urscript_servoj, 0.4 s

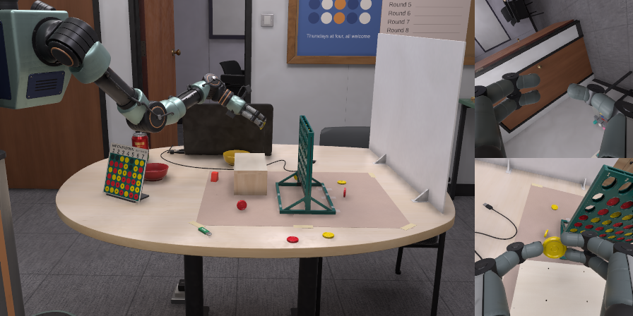R joints 40 4 65 -46 -77 133, 699 -446 207, 36 -75 -56, -78 -57 26, 22, tips 0 -21 130, 12 16 129, -12 21 131. L joints 40 33 119 1 -100 -1, 603 462 487, 76 50 -42, -57 19 -80, 32, tips 0 25 130, 12 -24 131, -12 -24 131. Torso joints 698. Base. Camera -770 -1266 570, 81 51 -28, 54 -84 0
servoj([0.7035, 0.0706, 1.1424, -0.7992, -1.3504, 2.3199]) # right
rq_move(210) # right
set_thumb([0.000, -0.021, 0.130]) # right
set_index([0.012, 0.016, 0.129]) # right
set_middle([-0.012, 0.021, 0.131]) # right
servoj([0.6960, 0.5738, 2.0718, 0.0136, -1.7506, -0.0189]) # left
rq_move(191) # left
set_thumb([0.000, 0.025, 0.130]) # left
set_index([0.012, -0.024, 0.131]) # left
set_middle([-0.012, -0.024, 0.131]) # left
set_torso([0.698])
set_base([0.000, 0.000, 0.0000])

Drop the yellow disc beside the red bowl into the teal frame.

servoj([0.6028, 0.1906, 1.2370, -0.9551, -1.1366, 2.4535]) # right
rq_move(240) # right
set_thumb([0.000, -0.016, 0.127]) # right
set_index([0.012, 0.015, 0.129]) # right
set_middle([-0.012, 0.014, 0.129]) # right
servoj([0.6962, 0.5729, 2.0713, 0.0125, -1.7505, -0.0196]) # left
set_thumb([0.000, 0.026, 0.129]) # left
set_index([0.012, -0.023, 0.131]) # left
set_base([0.000, 0.000, 0.0004])
